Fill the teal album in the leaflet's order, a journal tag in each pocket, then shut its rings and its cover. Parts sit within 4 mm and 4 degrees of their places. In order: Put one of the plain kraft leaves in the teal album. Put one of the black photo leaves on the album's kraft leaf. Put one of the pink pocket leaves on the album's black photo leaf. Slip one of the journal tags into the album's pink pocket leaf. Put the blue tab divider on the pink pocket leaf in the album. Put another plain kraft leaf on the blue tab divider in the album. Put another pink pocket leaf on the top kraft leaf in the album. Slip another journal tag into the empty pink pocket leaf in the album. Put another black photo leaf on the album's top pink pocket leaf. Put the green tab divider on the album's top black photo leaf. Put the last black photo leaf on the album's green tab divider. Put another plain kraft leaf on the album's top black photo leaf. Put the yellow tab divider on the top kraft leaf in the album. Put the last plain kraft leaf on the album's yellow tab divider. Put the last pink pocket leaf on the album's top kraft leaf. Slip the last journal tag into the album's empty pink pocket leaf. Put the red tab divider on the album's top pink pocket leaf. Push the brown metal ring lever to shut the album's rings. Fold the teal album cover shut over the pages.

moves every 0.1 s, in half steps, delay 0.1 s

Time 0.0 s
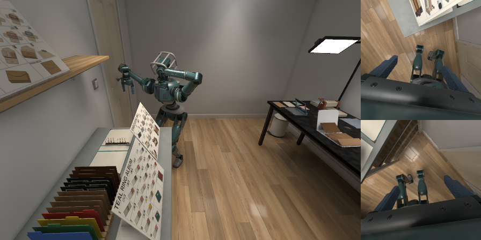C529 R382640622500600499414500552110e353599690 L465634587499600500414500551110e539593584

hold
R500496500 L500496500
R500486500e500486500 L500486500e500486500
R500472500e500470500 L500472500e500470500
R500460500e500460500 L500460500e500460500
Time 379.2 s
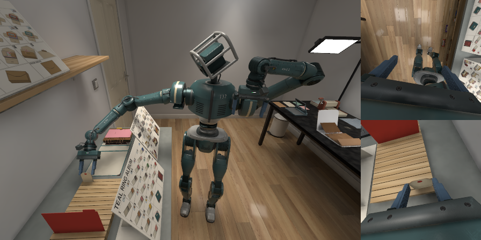C529 R377681407503569428400499495055e422612497 L581587416499600500402499519110e652545438

R500476500
R501468504500498502500
R501468515500488510500
R500474529500478520500
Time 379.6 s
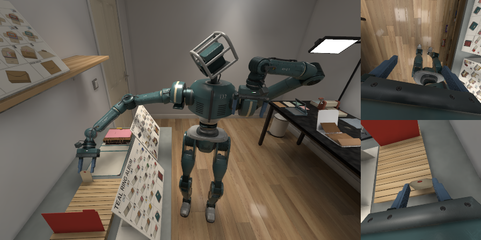C529 R377676408503569428400498493055e421608501 L581587416499600500402499519110e652545438

R499478545498464530500
R502488562498454538500
R503494566498450542500
R501496566500450543500
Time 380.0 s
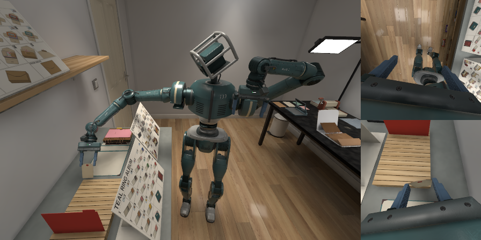C529 R377673419506570429409474467055e421602509 L581587416499600500402499519110e652545438

R501494566499448545500
R503494566497448544500
R501494567497448544500
R501494567496448542500
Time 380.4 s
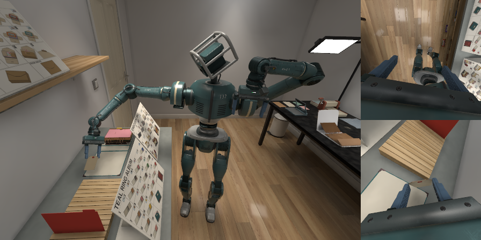C529 R377672433509571431441448439055e422594515 L581587416499600500402499519110e652545438

R503494568496446542500
R503494566496446542500
R501494566495448544500
R501496567493448544500
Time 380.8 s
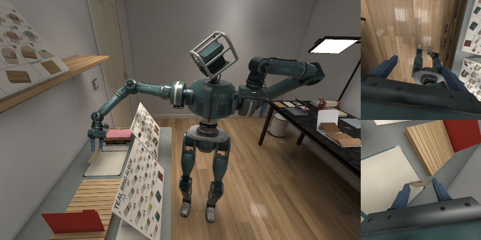C529 R378670448512573433487434426055e424589521 L581587416499600500402499519110e652545438

R501496567494446542500
R501494566494446542500e509496528
R501494566494448540500e509498528
R502496560493452535500
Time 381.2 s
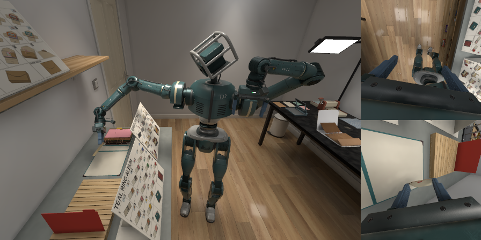C529 R378669462515574435537434434055e426587527 L581587416499600500402499519110e652545438

R501498545495464527500
R500498529496478518500
R499498514498488508500
hold
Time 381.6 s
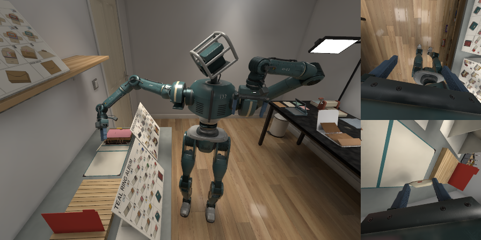C529 R378669471517575436562441448055e427586529 L581587416499600500402499519110e652545438

hold
hold
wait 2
R500500498
hold
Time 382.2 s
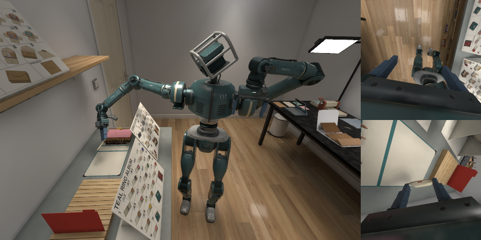C529 R378669471518575436562441449055e427586529 L581587416499600499402499519110e652545438

hold
hold
B497499496
B489495483
B478490466
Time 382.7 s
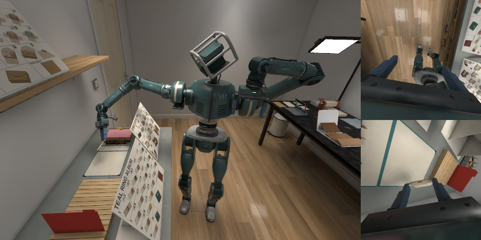C529 R378669473517575436562441448055e427586534 L580587416499600500402499520110e650545438

B467486451
B459483440
B456482434
B456483434
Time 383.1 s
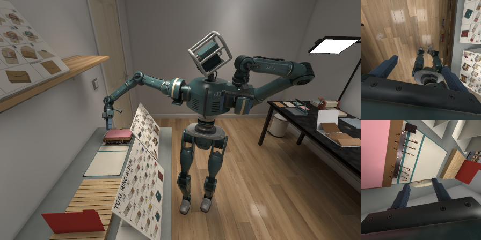C529 R373669517507575434553441439055e432586573 L564587430499600500406500535110e635545440

B460484440
B467487451
B477491465
B489495482
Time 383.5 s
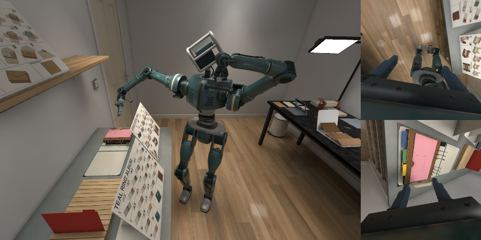C529 R376669565496574433542441431055e442586606 L549586447499600499413500550110e623545444

hold
hold
hold
hold
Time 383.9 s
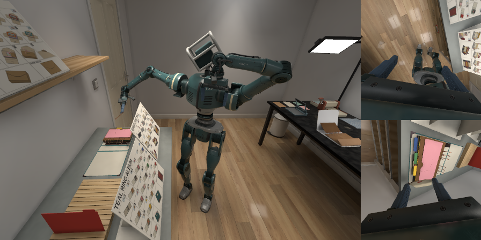C529 R376669569495575434541441430055e442586607 L548587448499600500414500551110e622545444

hold
hold
hold
hold
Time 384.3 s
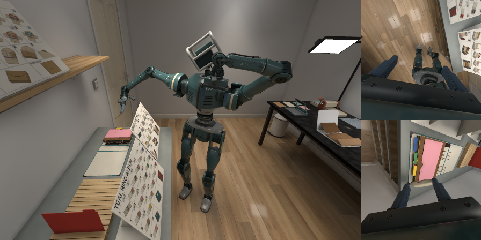C529 R376669569495575434541441430055e442586608 L548587448499600500414499551110e622545444

E501500
E513500
E539500
E571500
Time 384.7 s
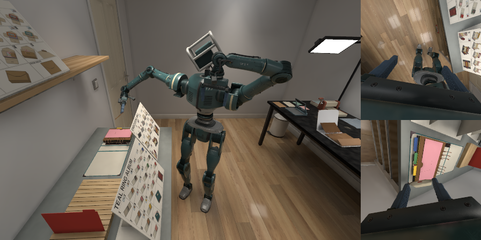C529 R376669570495575434541441430055e442586608 L548587448499600500414499551110e622545444

E594500
E600499
E584499
E553499
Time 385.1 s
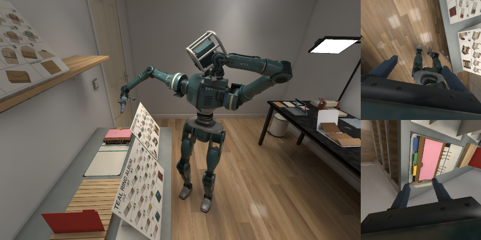C529 R376669570495575434541441430055e442586608 L548587448499600500414499551110e622545444

hold
hold
hold
hold
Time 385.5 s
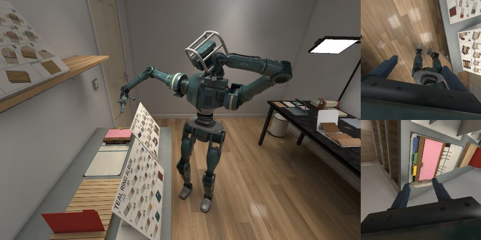C529 R376669570495575434541441430055e442586608 L548587448499600500414499551110e622545444

hold
hold
R500504500501492507500
R500508500501482513500
R500516500503466525500
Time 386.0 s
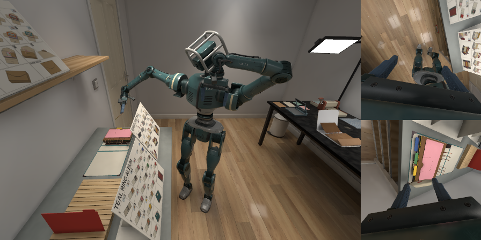C529 R376669570495575434548444433055e442587607 L548587448499600500414499551110e622545444

R503522499504454534500
R503524499504448538500
R502526501503446540500
R502526501502446542500
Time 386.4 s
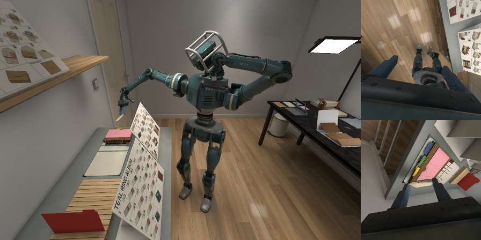C529 R377674570499576435582464456055e440591606 L548587448499600500414499551110e622545444

R503526499502446542500
R502524501503446540500
R500522500502450538500
R500518500500462528500
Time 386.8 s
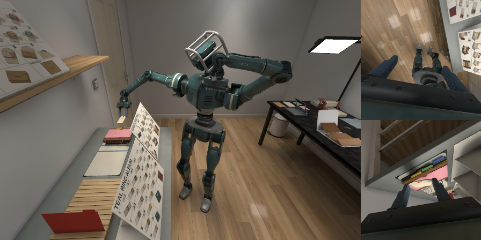C529 R377680569501577436599492492055e438594604 L548587448499600500414499551110e622545444

R500512500501474520500
R501506498501486509500
hold
hold
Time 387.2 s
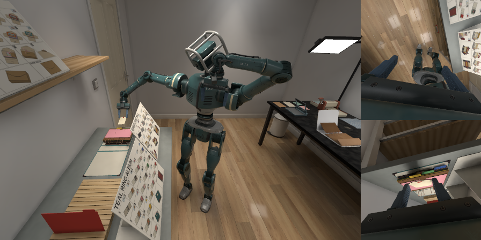C529 R377681569503577436600500505055e437595602 L548587448499600500414499551110e622545444

hold
R502506501497500501500
R500512500496500500500
R499518497493500501500
R500524496490498503500
